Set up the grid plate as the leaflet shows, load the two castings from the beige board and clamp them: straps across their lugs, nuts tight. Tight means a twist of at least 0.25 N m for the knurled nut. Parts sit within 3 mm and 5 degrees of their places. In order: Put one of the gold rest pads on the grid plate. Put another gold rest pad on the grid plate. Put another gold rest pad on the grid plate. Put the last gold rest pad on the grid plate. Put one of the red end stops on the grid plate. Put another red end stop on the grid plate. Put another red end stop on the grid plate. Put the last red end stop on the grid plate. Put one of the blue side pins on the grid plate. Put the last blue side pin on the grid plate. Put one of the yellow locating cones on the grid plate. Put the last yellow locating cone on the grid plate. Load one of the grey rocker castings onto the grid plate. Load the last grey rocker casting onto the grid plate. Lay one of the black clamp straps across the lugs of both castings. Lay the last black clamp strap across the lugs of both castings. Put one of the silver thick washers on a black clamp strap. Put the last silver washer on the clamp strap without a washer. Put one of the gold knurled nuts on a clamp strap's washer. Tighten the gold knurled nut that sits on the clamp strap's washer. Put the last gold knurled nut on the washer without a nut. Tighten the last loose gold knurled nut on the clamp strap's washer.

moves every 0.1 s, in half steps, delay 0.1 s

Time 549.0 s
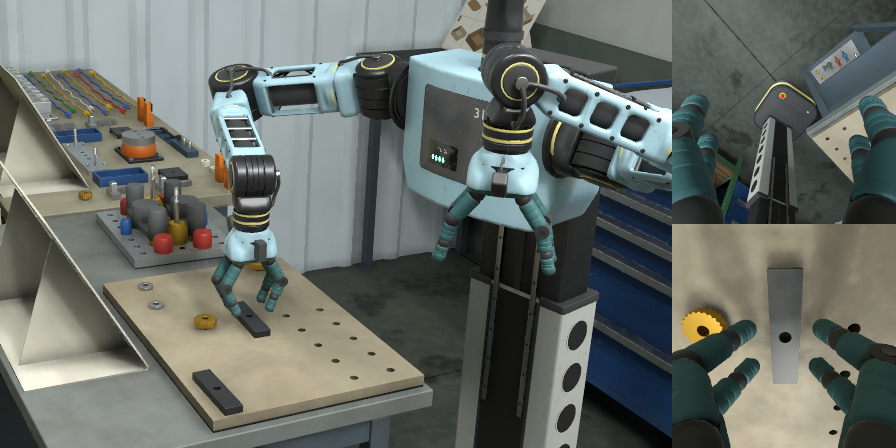C520 R469692682500600499590500544042t518472631i519530631m481529631r481471631e458621757 L551621574500600500402500521111t519566631i519434631m481434631r481566631e621594587

R503530503t500501500i500498500m500498500r500502500
R501520501t500504499i500493499m500493499r500507499
Rt500500501i500501501m500502501r500498501
Rt500499501r500498501
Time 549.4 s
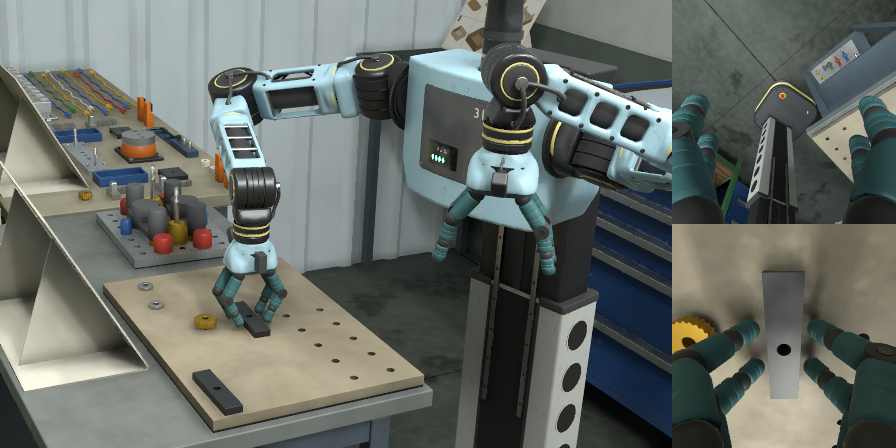C520 R470696682500600499590500544034t518475630i519525630m481524630r481476630e458622756 L551621574500600500402500521111t519566631i519434631m481434631r481566631e621594587

hold
Ri500501500
hold
Rt500506500i500494500m500494500r500506500
Rt500512500i500488500m500488500r500512500
R501498501500498500500t500512500i500488500m500488500
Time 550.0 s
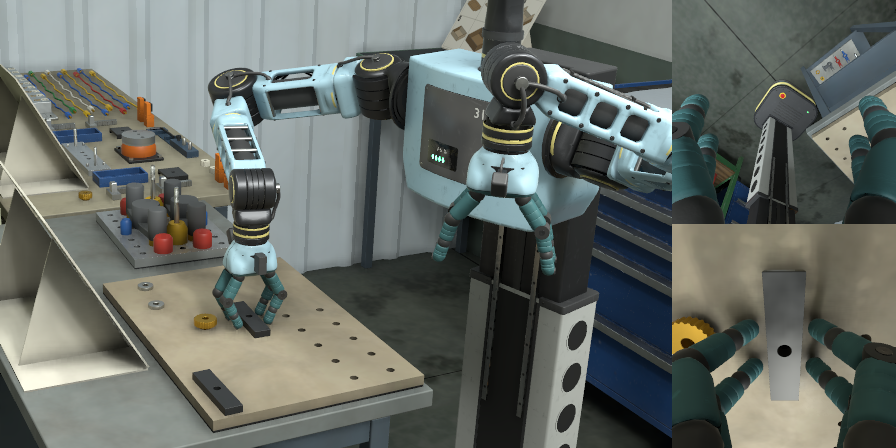C520 R470696682500600499590500544032t518476631i519524631m481524631r481476631e458622756 L551621574500600500402500521111t519566631i519434631m481434631r481566631e621594587

Rt500504498i500494498m500494498r500506498
Rt500507496i500488495m500488495r500512495
Rt500512495i500481492m500481492r500519492
Rm500481492r500519492
